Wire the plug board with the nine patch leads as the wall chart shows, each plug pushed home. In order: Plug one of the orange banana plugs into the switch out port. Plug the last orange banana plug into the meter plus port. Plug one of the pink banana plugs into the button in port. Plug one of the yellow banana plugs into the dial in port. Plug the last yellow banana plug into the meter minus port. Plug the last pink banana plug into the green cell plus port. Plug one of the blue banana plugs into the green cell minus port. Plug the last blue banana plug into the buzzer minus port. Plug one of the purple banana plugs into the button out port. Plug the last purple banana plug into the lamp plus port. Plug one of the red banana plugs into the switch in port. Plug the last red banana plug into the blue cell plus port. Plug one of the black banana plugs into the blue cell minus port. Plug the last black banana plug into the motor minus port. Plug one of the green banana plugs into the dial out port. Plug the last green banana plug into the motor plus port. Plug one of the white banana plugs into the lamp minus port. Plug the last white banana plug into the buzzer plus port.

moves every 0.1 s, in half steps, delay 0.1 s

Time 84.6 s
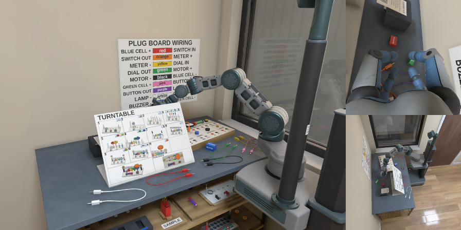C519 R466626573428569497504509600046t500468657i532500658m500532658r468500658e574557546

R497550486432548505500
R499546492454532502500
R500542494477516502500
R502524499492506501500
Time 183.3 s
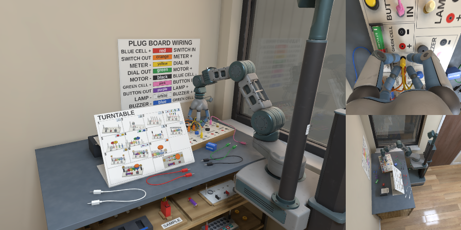C519 R541637603499600499486499401030t500476657i525500658m500525658r476500657e584548550

hold
R500500500t500505500i495500500m500495500r505500500
hold
Rt500505500i495500500m500495500r505500500
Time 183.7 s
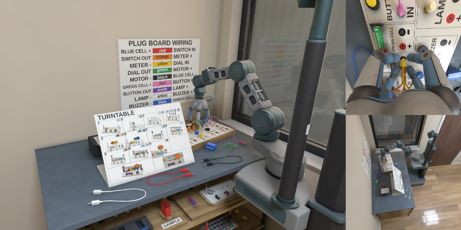C519 R541637603500600500487500401029t500476657i524500658m500524658r476500657e583548550

Rt500505500i495500500m500495500r505500500
Rt500505500i495500500m500495500r505500500
Rt500505500i495500500m500495500r505500500
Rt500505500i494500500m500495500r505500500
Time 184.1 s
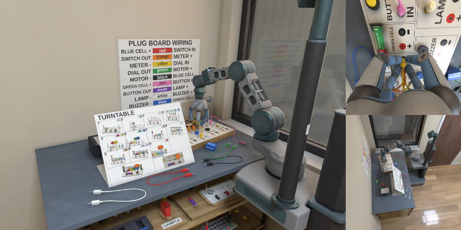C519 R541637603500600500487500401015t500483658i518500658m500518658r483500658e583548550

Rt500505500i494500500m500495500r505500500
Rt500500499i494500500m500499500r500500499
R500502500t500507496i490500495m500489495r511500495
Rt500520488i472500481m500471481r529500481
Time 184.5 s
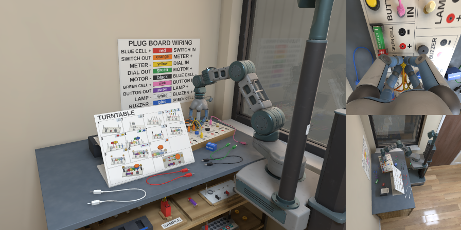C519 R541637603500600500487500401009t500486658i513500659m500515659r485500658e583548550

Rt500525484i465500473m500464474r537500474
Rt500524485i466500474r535500475
hold
Ri467500475
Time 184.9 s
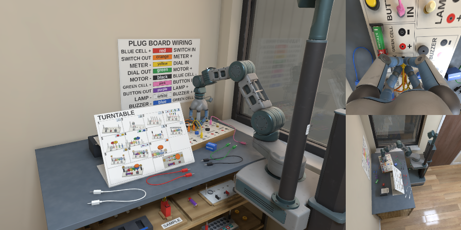C519 R541637603500600500487500401005t500488657i511500657m500513657r487500657e583548550

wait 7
R500506500
R502510499
R502514499t500525484i465500473m500464473r536500473
R501518502t500527481i461500468m500460468r540500468
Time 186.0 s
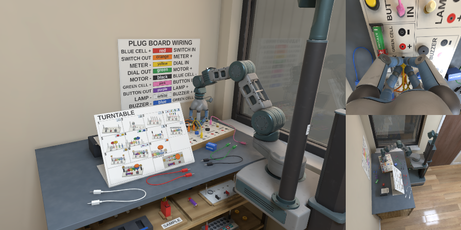C519 R541638603500600500487500401005t500488657i511500657m500513657r487500657e583548550

R502520499t500530479i458500464m500457464r543500464
R500520500t500531478i457500461m500456461r545500461
R500516500
hold
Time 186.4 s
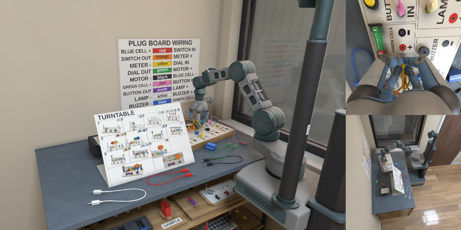C519 R541639603499600500486500401005t500489657i511500657m500512657r487500657e583549550

hold
R500514500t500527480i461500466m500460466r540500466
R500510500t500512491i479500484m500478484r522500484
R500508500t500494499i504500497m500502497r498500497
R500506500t500487501i513500500m500512500r488500500
R502502499t500486502i514500501m500514501r487500501
